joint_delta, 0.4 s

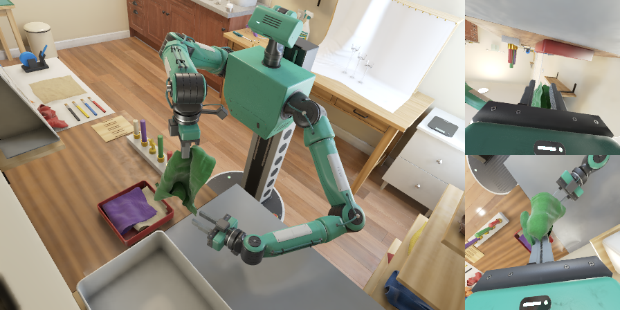R joints 116 -13 -94 47 115 -100 -94, 614 172 1165, 1 0 -100, 42 91 0, 2. L joints 31 56 -38 94 144 -53 95, 599 243 910, 23 -97 -11, 97 23 0, 31. Torso joints 576. Base. Camera 991 646 1727, -58 -46 -67, -71 69 14

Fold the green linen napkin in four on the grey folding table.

R500500500500500500499498 L510483488507482519514497 B500500500
